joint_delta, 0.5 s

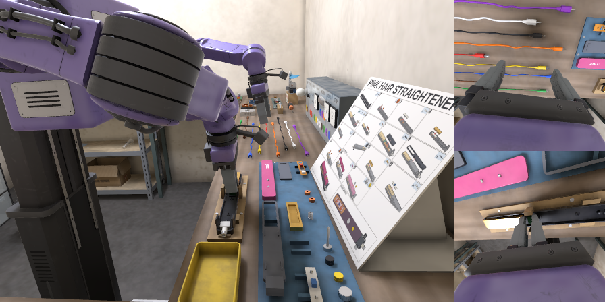R joints 77 33 75 120 42 78 73, 358 -17 44, 8 19 -98, -4 -98 -19, 13. L joints 101 84 67 115 58 83 -1, 456 386 121, 16 -2 -99, -15 -99 0, 94. Torso joints 784. Base. Camera 423 -661 348, -10 94 -32, 99 9 -7

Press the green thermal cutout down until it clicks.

R542408482427561604450500 L500500500501500501501500 B500500500
